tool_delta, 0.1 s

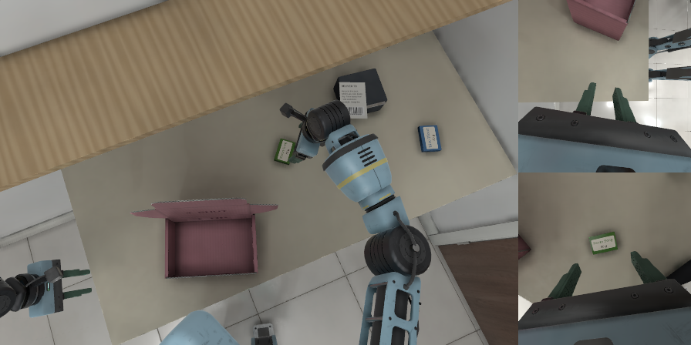R 114 955 322, -21 98 7, 29 -1 96, 91. L -412 925 -40, 46 89 9, 19 0 -98, 32. Base. Camera 1069, 1 97 24, 100 -1 0

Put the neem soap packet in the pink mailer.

R500500501500500500500 L500500500 B500500500
